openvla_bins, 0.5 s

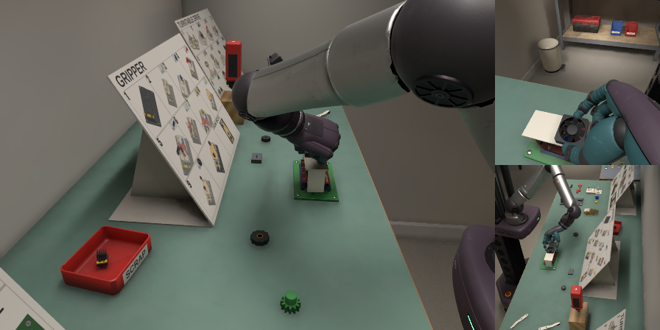R 138 -32 783, 6 41 91, 100 5 -8, 21, tips 14 22 124, 16 71 125, 7 45 63, -10 43 56, -22 41 51. Base. Camera 1259, 1 -89 -46

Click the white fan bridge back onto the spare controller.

128 127 128 128 129 130 16 128 128 128 128 128 128 128 128 128 128 128 128 128 128 128 128 128 128
